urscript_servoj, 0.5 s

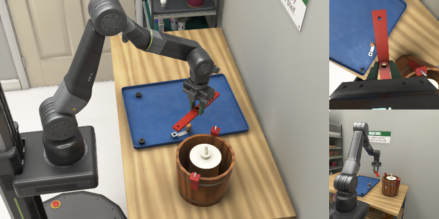R joints -11 35 83 0 61 -30, 565 33 1012, 0 1 -100, 65 -76 0, 30. Torso joints 492. Base. Camera 255 -1119 2204, 11 69 -71, 99 -15 1
servoj([-0.1911, 0.6169, 1.4513, 0.0056, 1.0697, -0.5249])
rq_move(184)
set_torso([0.492])
set_base([0.000, 0.000, 0.0000])

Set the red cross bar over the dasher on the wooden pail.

servoj([0.0700, 0.5576, 1.3764, -0.0022, 1.2088, -0.9949])
rq_move(208)
set_base([0.000, 0.000, 0.0002])
